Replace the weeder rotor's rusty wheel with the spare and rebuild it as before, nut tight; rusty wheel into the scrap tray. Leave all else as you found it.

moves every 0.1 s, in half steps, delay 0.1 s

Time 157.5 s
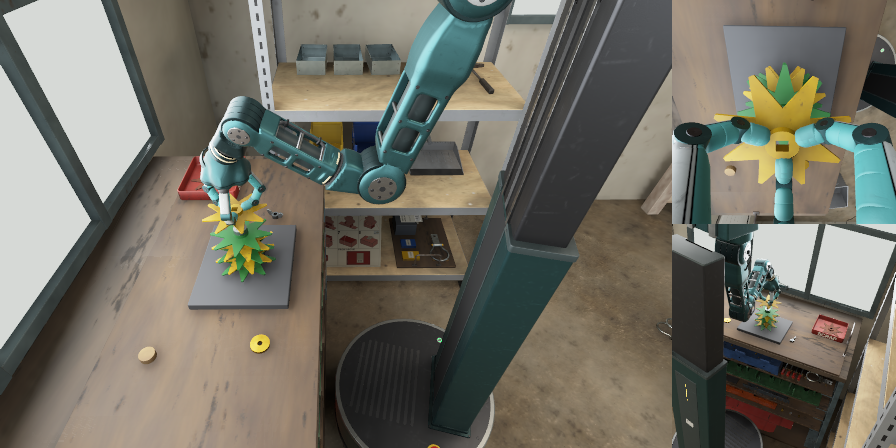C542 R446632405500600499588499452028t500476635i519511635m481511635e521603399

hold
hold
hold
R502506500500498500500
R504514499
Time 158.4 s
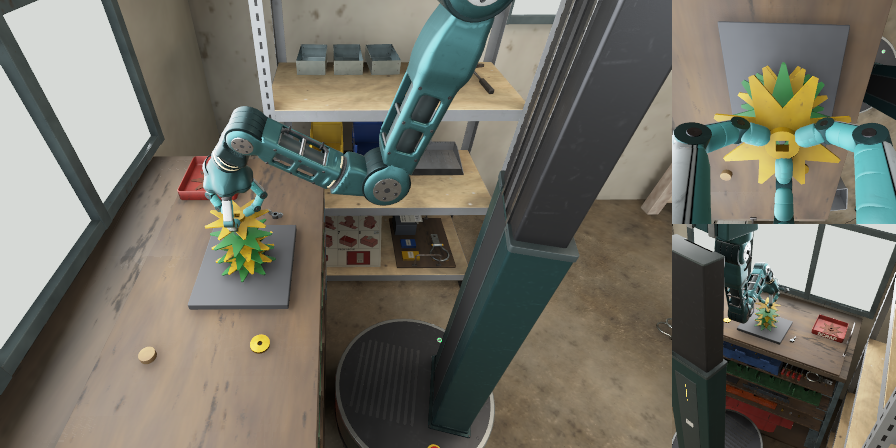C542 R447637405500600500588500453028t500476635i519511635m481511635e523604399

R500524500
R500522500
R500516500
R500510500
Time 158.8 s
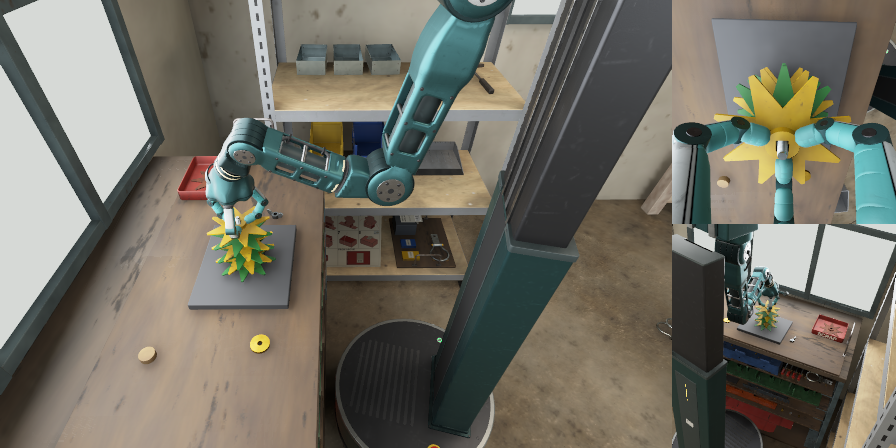C542 R447642405500600500588500452028t500476635i519511635m481511636e525604399

R500502500
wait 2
R500500500t500507496i490494494m510494494
Rt500499500i499500500m501500500
R500498500i501500500m499500500
R500494500t500498500i501501500m499501500
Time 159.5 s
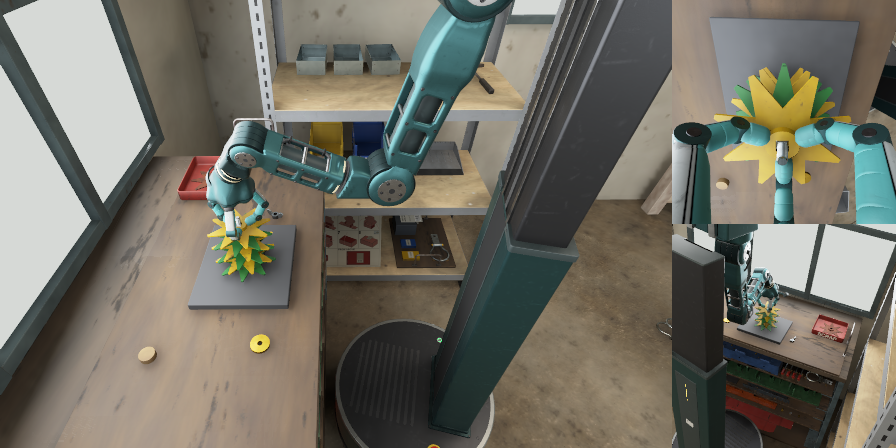C542 R447643405500600500588500452028t500476635i519511635m481511636e525604399

R500478500t500498500i502501500m498501500
R501460496t500497500i502501500m498501500
R504450487t500493502i508505501m492505501
R510452469t500491506i511506506m489506506
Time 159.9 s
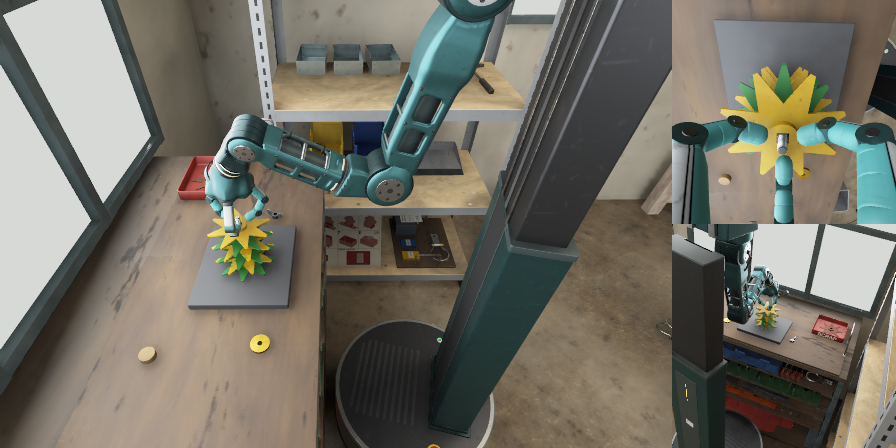C542 R447640405500600500588500452033t500473636i520512636m479512636e524604399

R517470440
R525490415t500496504i506503505
R530500400m498501502
R531500394500502500500
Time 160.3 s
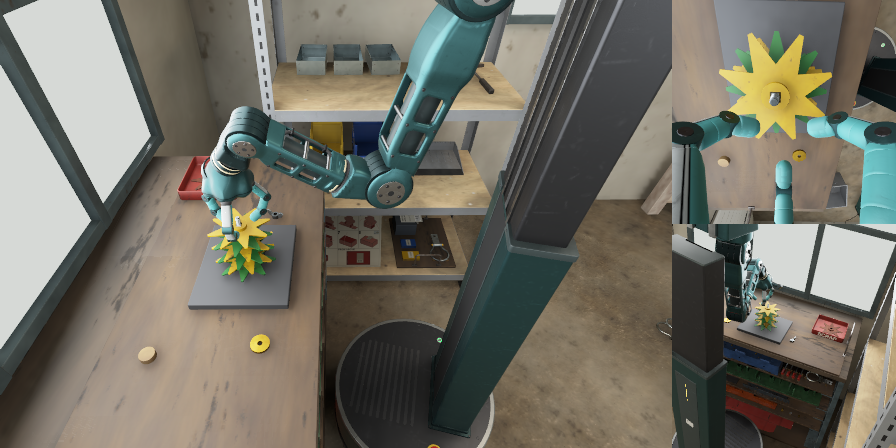C542 R450632394500600500588500452055t500464641i531518642m469518642e524604396

R532502392
R531506394
R530518398t500499501
R528534401500502498500
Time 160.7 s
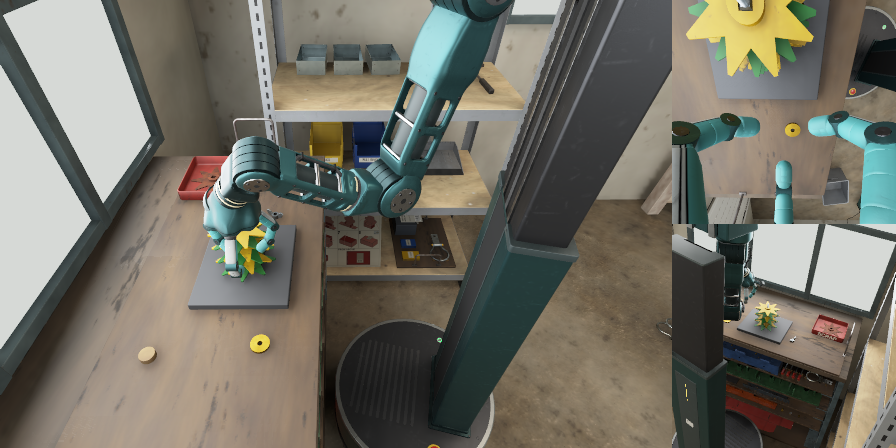C542 R456633371499600500587501452057t500464642i532518642m468518643e525604389

R525560417
R517580438
R511598463
R505606483
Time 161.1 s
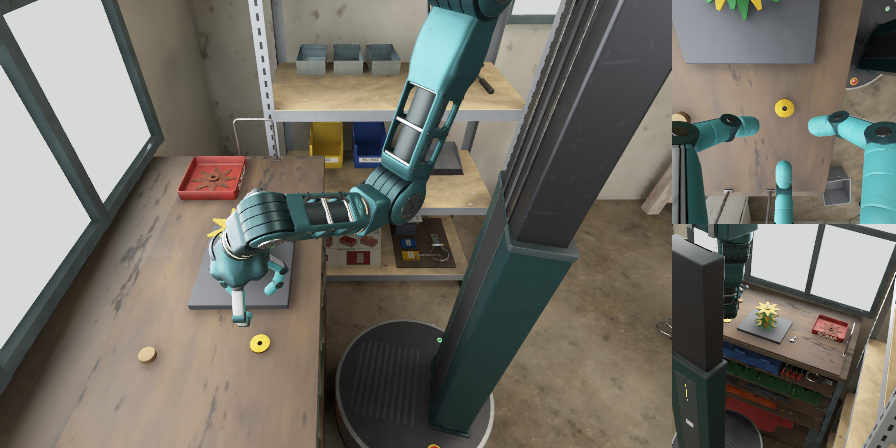C542 R461644354500600501587500451057t500463643i532518642m468518643e526603384

R503602496
R502590500
R500566500
R500540500
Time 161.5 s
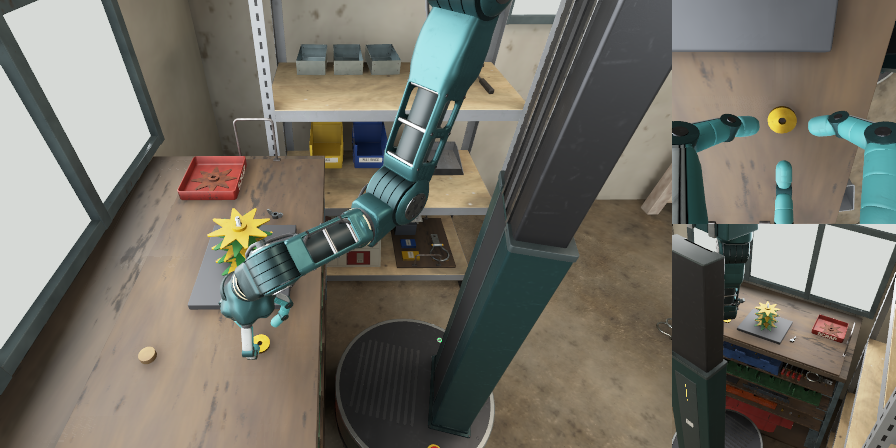C542 R462665352501600501587500451057t500463643i532518642m468518643e528603385

R500518500
hold
hold
hold
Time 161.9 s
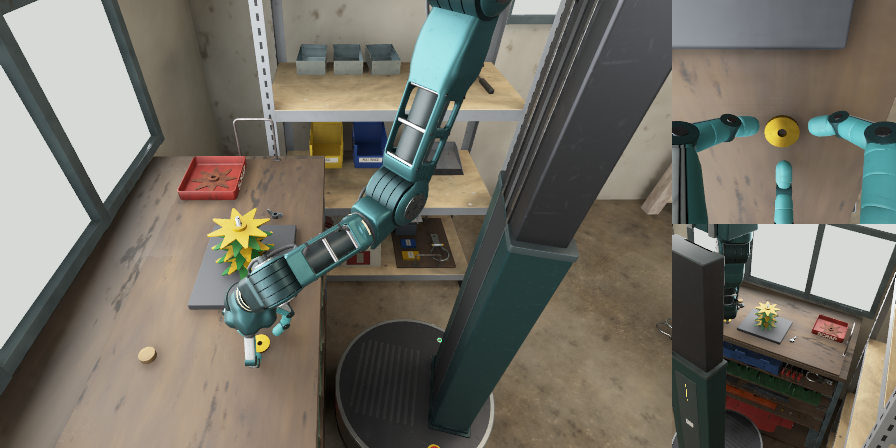C542 R462670351500600501587500451057t500463643i532518642m468518643e527603384

R500512502t500504495i496498494m504498494
R498524500498500502500t500505493
R498526500i496498495m504498495
R500520500i496498498m504498498
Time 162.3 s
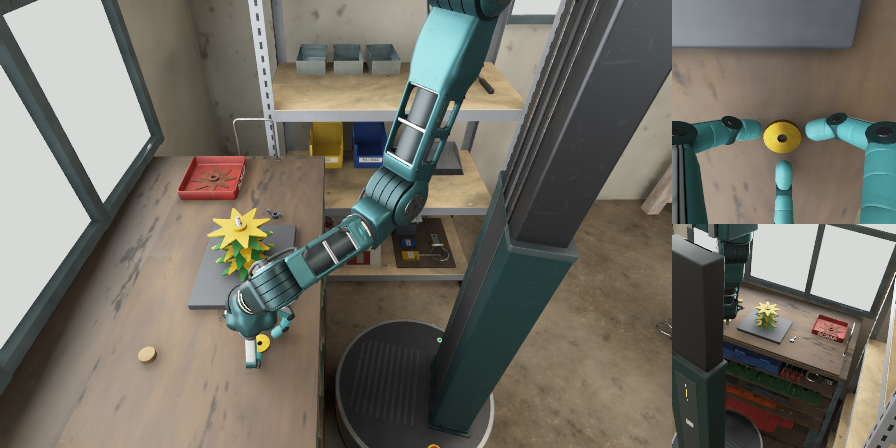C542 R462673351500600500587500451049t500467638i528516637m472516637e527603384

R500510500t500501500i496498500m504498500
Ri495497500m505497500
R500502500t500502500m504497500
Rt500503500i496498500m505497500
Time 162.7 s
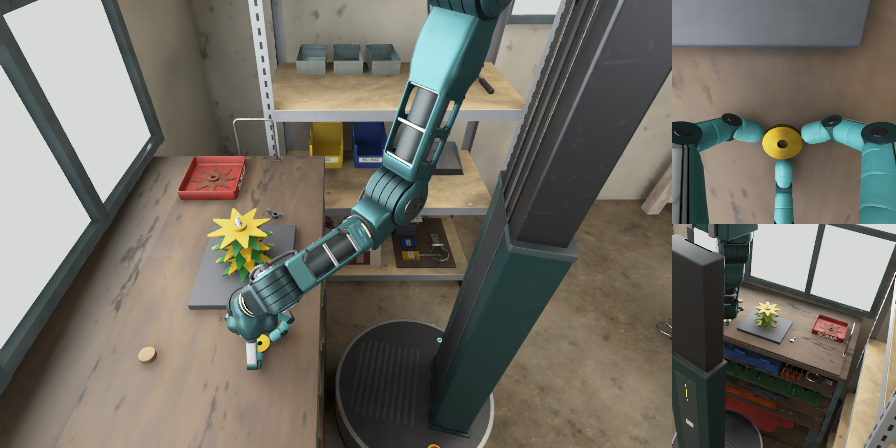C542 R462675352499600500587500451041t500468637i524514636m476514637e527603384

Rt500503500i496498500m504497500
Rt500504500i496498500m504497500
Rt500502499i498499499m502499499
Rt500504498i495497497m505497497
Rt500506497i492495495m508495495
Rt500507497m509495495
hold
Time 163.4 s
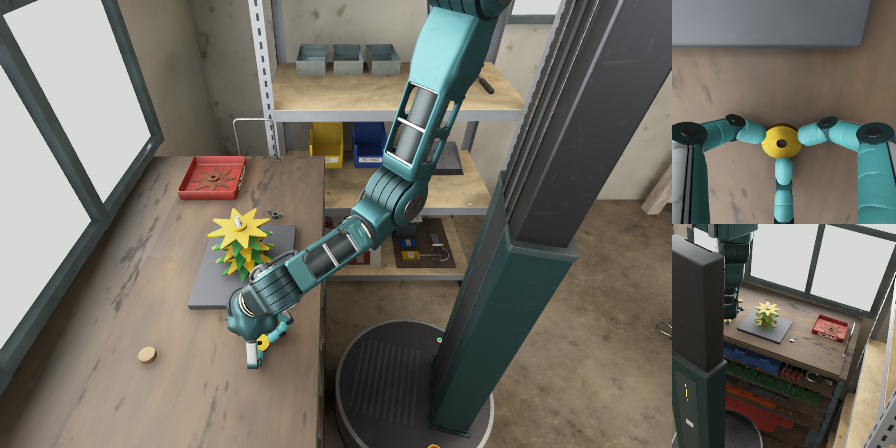C542 R462675351500600499587500451034t500472636i521512636m480512636e527603384

hold
R500500500
R500496500
R500484500
R500466500
